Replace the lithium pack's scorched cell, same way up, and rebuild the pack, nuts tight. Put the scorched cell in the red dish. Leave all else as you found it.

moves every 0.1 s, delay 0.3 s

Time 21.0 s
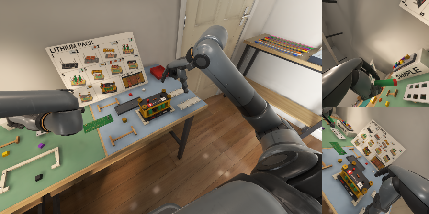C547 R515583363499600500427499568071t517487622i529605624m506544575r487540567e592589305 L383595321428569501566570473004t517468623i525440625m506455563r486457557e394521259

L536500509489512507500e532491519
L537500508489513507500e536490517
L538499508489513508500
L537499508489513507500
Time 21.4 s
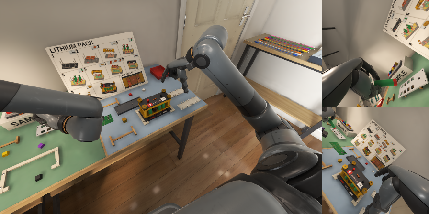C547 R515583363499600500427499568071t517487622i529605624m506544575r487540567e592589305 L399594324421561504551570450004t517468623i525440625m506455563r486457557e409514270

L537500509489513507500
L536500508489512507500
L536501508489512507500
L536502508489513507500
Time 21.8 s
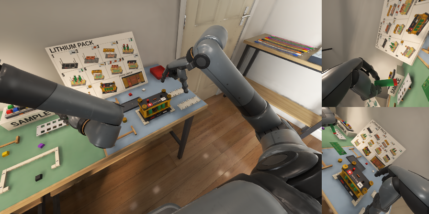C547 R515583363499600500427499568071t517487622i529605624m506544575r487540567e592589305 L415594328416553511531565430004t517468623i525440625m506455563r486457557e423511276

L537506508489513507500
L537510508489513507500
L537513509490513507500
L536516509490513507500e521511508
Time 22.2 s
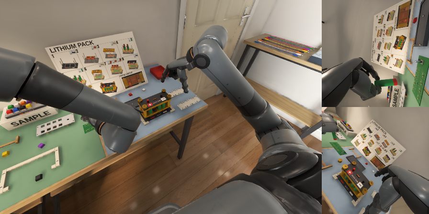C547 R515583363499600500427499568071t517487622i529605624m506544575r487540567e592589305 L431594332413545519510554416004t517468623i525440625m506455563r486457557e434510279

L532516507490511506500e513513507
L525513505492508505500e508512506
L517509503495506503500e505508504
L508504502
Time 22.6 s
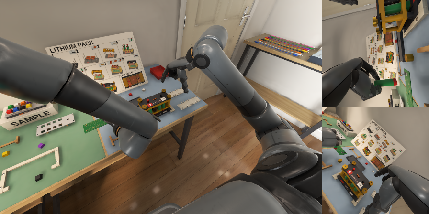C547 R515583363499600500427499568071t517487622i529605624m506544575r487540567e592589305 L447600336413539529487540409004t517468623i525440625m506455563r486457557e444513283

hold
L500500500500501500500
hold
hold
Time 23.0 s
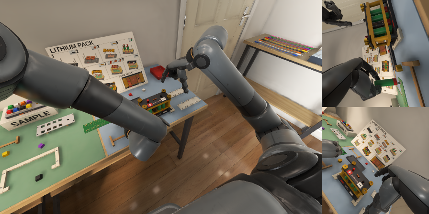C547 R515583363499600500427499568071t517487622i529605624m506544575r487540567e592589304 L455604338413537534477531408004t517468623i525440625m506455563r486457557e447517285

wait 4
L499500499
hold
hold
hold
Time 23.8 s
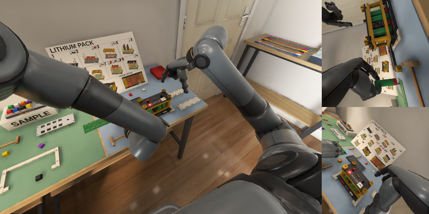C547 R515583363499600500427499568071t517487622i529605624m506544575r487540567e592589304 L455604338414537535476531408004t517468623i525440625m506455563r486457557e447517284

L500500500499500499500
L499502499498499497500
L499504498
L500506499
L500506500
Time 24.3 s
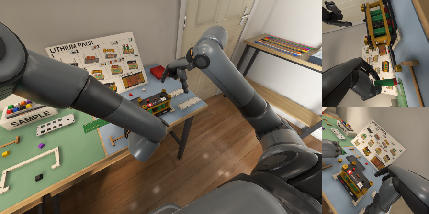C547 R515583363499600500427499568071t517487622i529605624m506544575r487540567e592589304 L455604338414537534477531408004t517468623i525440625m506455563r486457557e446516284

L500506500
L500505500
L500504500500500499500
L500504500
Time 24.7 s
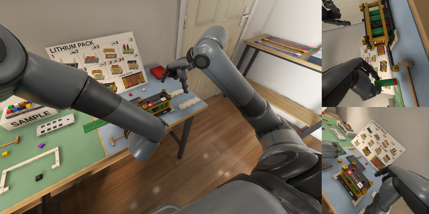C547 R515583363499600500427499568071t517487622i529605624m506544575r487540567e592589304 L455607338414540533478530407004t517468623i525440625m506455563r486457557e446518285

L500504500
L500503500
L500502500
L500502499
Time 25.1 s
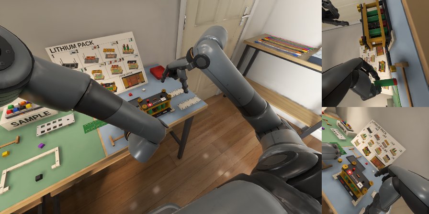C547 R515583363499600500427499568071t517487622i529605624m506544575r487540567e592589304 L455609338415540533478530407004t517468623i525440625m506455563r486457557e446519286

L500502499
L500502500
L500502500
L500502500
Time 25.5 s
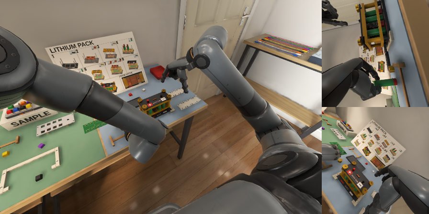C547 R515583363499600500427499568071t517487622i529605624m506544575r487540567e592589304 L455610338415540533478530407004t517468623i525440625m506455563r486457557e447520286

L500500500
hold
hold
hold
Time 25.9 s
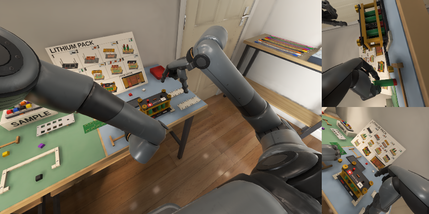C547 R515583363499600500427499568071t517487622i529605624m506544575r487540567e592589305 L455610338415540533478530407004t517467623i525440625m506455563r486457557e447521286

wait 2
Rt500504501i499491501 Lt502493498i499507498
Rt500509502i499490502 Lt501498500i500502500
Rt500511501i499491501 Lt500501500i500499500
Ri500495500 Lt500502500i500499500
Rt500502500i500499500 Lt500502500i500498500
Rt500501500i500499500 Lt500502500i500498500
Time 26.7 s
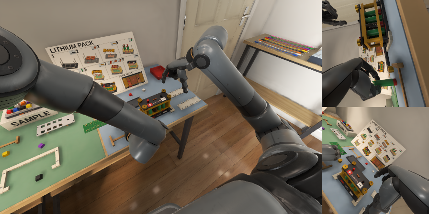C547 R515583363499600500427499568063t517491623i528598625m506544575r487540567e592589305 L455610338415540533478530407004t517468623i525439625m506455563r486457557e447521286

Rt500501500 Lt500507500i500493500m500501503r500501502
Lt500512500i501488500m500500506r500501505
Lt500516500i501484500m500499507r500501505
Lt501518500i502483500m500500506r500501505
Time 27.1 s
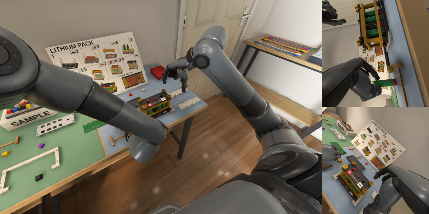C547 R515583363499600500427499568055t517498623i528594625m506544575r487540567e592589304 L455611338415540533478530407008t516470623i525437625m506455563r486457557e447521286

Lt501519500i502482500m500500505r500501505
Lt500515500i501487500m500501504r500501504
Lr500501503
Lm500500502
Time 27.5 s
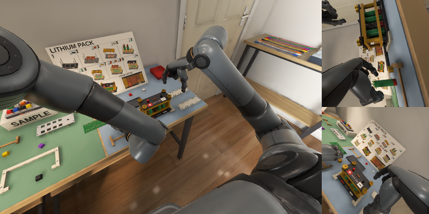C547 R515583363499600500427499568053t517499623i528593625m506544575r487540567e592589304 L455611338415540533478530407032t516486624i527420625m506455570r487458562e447521286

Lm500500501
L500499499
L500496499
L501487499500500499500
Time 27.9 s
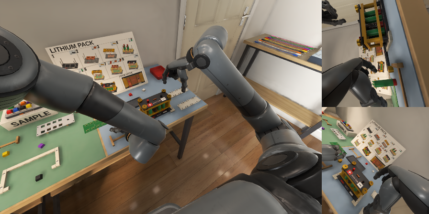C547 R515583363499600500427499568053t517499623i528593625m506544575r487540567e592589304 L455610338415540533478530407053t516501623i528408625m506456574r487460566e447521286

L503478499499499496500
L505474499498498492500
L508474500497497488500
L510477501497496485500
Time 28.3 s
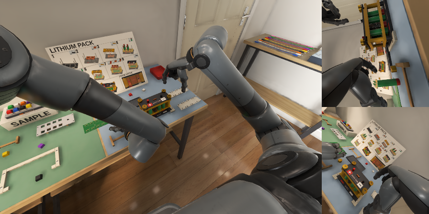C547 R515583363499600500427499568053t517499623i528593625m506544575r487540567e592589304 L455607337415542533479530407053t516501623i528408625m506456575r487460566e446518285

L511481502497496484500
L511483502497496484500
L511484502497496484500
L511486502496496483500
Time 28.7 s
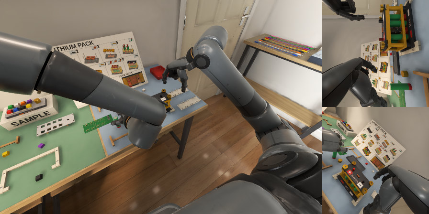C547 R515583363499600500427499568053t517499623i528593625m506544575r487540567e592589304 L460597337423558527489529405053t516501623i528408625m506456575r487460566e439509280

L512489503496496483500
L512492504497496483500
L513496504497496484500
L513499504497496484500
